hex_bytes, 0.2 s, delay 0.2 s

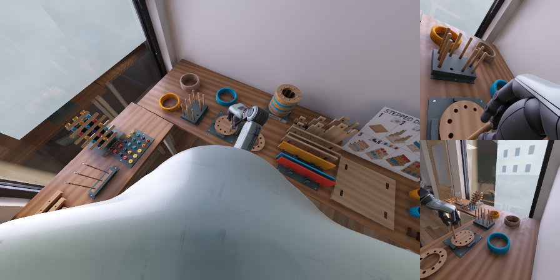R 136 737 480, -2 100 4, -33 -5 94, 16, tips 19 39 149, 31 74 150, 8 74 150, -13 48 79. Base. Head 5 64. Camera 1712, 0 90 44, 100 0 0

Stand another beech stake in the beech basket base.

7FA80A718800800800DB7800800800800800800800800800800800800800800800800800
